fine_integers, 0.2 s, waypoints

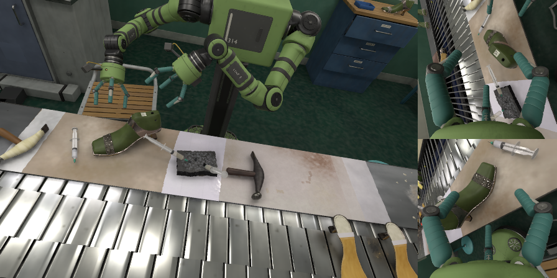R 374 -438 94, 77 12 -63, -4 -97 -23, 102. L 400 -256 219, 34 -67 -65, -92 -10 -38, 98. Camera 1002 -110 710, -67 5 -74, -10 98 16
37383,-43828,9429,-26631,2015,-12421,10192,40001,-25603,21883,18281,-19335,11656,9767

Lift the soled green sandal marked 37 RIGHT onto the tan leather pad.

35860,-45938,10318,-26536,1964,-12403,10193,39466,-24613,24903,18357,-19339,11655,9767
